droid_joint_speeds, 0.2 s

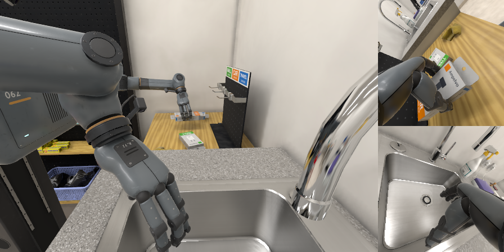R joints 110 89 -105 117 -108 75 -93, 522 -262 192, 0 0 -100, 82 -57 0, 96, tips 17 -13 122, 29 106 123, 6 107 125, -18 107 121. L joints 17 77 -17 61 -60 82 73, 514 500 86, 18 2 -98, -21 98 -1, 71, tips 16 -4 124, 28 -91 125, 6 -92 125, -17 -92 121. Torso joints 596. Base. Camera 593 -466 440, -5 92 -40, 100 5 0

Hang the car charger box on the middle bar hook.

[0.00, 0.00, 0.00, 0.00, 0.00, 0.00, 0.01, 0.00, 0.000, 0.000, 0.000, 0.000, 0.000, 0.000, 0.000, 0.000, 0.000, 0.000, 0.000, 0.000, -0.24, -0.04, 0.35, 0.07, 0.29, -0.10, 0.36, 0.42, 0.000, 0.000, 0.000, 0.000, 0.000, 0.000, 0.000, 0.000, 0.000, 0.000, 0.000, 0.000, 0.002, 0.000, 0.000, 0.00]
